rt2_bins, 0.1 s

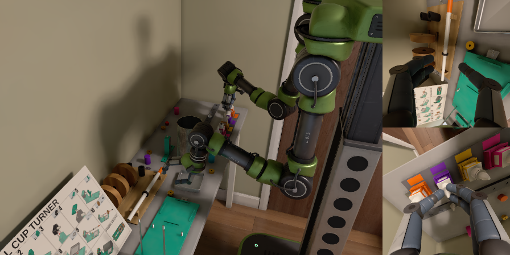R 427 -469 896, 4 10 -99, 34 94 11, 4, tips 0 -12 145, 12 8 146, -12 11 147. L 506 202 929, 71 0 -71, -71 0 -71, 47, tips 0 33 145, 12 -31 147, -12 -31 147. Base. Camera 157 1104 1751, 25 -81 -53, -95 -30 2

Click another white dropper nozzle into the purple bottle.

0 128 128 128 128 128 128 238 128 127 128 128 129 128 128 129 128 128 128 128 128 128 128 159 128 128 128 128 128 128 128 128 128 128 128 128
